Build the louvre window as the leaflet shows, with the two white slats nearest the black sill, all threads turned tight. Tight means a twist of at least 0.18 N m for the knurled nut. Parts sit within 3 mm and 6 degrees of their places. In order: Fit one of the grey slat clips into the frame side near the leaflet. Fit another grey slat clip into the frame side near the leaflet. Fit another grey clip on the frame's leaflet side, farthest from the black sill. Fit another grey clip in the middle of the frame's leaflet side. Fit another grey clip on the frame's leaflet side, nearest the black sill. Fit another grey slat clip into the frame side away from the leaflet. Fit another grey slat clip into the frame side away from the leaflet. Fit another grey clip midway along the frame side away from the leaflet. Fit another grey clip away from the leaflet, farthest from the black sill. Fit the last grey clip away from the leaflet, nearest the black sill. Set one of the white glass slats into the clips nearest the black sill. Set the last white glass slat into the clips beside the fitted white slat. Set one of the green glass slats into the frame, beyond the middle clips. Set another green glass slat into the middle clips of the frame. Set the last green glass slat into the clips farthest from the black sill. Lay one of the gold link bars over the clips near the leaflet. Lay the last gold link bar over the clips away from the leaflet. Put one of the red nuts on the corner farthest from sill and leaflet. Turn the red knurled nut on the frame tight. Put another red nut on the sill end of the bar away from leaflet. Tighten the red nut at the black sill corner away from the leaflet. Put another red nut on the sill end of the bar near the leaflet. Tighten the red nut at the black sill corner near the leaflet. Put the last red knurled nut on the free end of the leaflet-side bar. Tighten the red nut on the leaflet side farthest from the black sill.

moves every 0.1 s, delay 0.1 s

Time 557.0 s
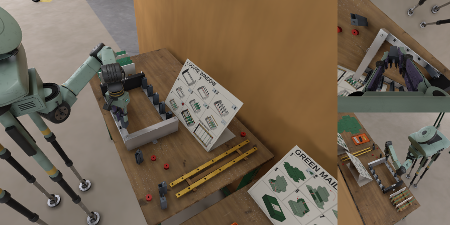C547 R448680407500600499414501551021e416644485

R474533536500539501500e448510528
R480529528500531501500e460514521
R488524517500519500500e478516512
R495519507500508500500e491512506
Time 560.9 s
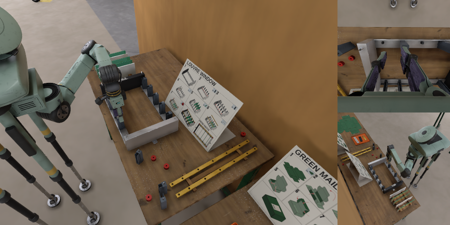C547 R445685412499600500454500589036e406643490

R536498449500501499500e545483458
R536499449e546495457
R536501450499501499500e548508456
R536503450499501499500e542509455
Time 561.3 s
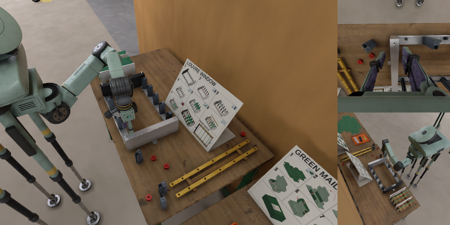C547 R460684390499600501456499590042e427637472

R536503449
R536503449500501499500
R536503449
R536504450499501499500
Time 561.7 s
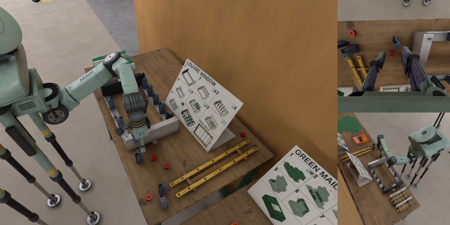C547 R475684369499600500457499590042e442639451

R536503449499502498500
R536503450
R533505454
R529508460
